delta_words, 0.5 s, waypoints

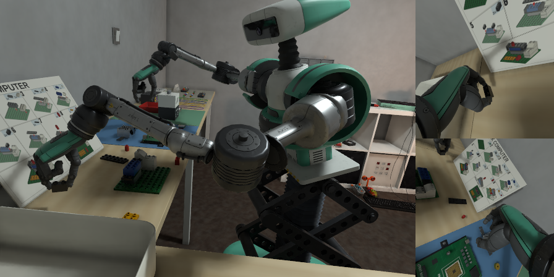R -239 191 1021, 1 100 0, -84 1 -54, 25, tips 15 19 124, 15 74 125, 6 44 74, -10 40 66, -21 39 60. L -328 312 544, 0 100 0, 92 0 39, 13, tips 15 -27 124, 17 -67 125, 6 -44 67, -10 -40 59, -21 -39 53. Base. Camera 379, 2 31 95, 100 -6 0

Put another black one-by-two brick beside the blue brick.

R right 0 close 1t500500500i500501500m500500499r500500500l500500500 L right 84 up 1 away 76 cw 20 close 13t506464484i505535483m500499496r500499498l500498498 B500500500
